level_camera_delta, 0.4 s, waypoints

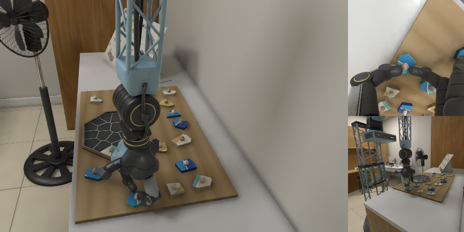R -62 580 510, 0 100 2, -69 -2 73, 13, tips 0 -20 158, 30 119 162, 0 17 160, -30 125 157. Base. Camera 615, 3 54 84, 100 -6 0

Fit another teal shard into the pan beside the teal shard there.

R500504500500500500491t500502499i500506496m500496499r500500500 B500500500
